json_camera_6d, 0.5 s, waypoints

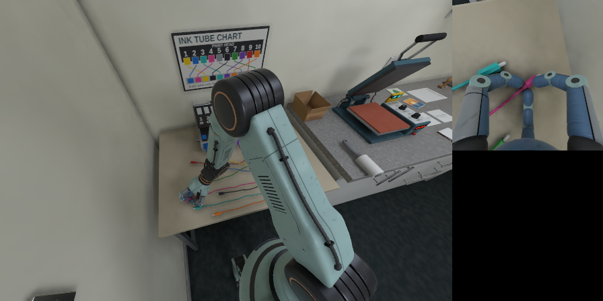R -173 225 713, -56 69 47, -71 -69 17, 19, tips 0 -17 132, 15 9 132, -14 10 132. Base. Head -14 52. Camera 1557, 0 -62 -78
{"arm": {"position": [-0.173, 0.225, 0.713], "rotation": [-0.437, 0.236, -0.868, -0.707, -0.687, 0.169], "gripper": 0.019, "thumb": [0.000, -0.017, 0.132], "index": [0.015, 0.009, 0.132], "middle": [-0.014, 0.010, 0.132]}, "base": [0.000, 0.000, 0.000], "head": [-0.251, 0.899]}

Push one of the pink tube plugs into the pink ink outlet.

{"arm": {"position": [-0.174, 0.226, 0.716], "rotation": [-0.432, 0.235, -0.871, -0.704, -0.691, 0.163], "gripper": 0.005, "thumb": [0.000, -0.009, 0.133], "index": [0.008, 0.004, 0.132], "middle": [-0.009, 0.005, 0.133]}, "base": [0.000, 0.000, 0.000], "head": [-0.251, 0.899]}
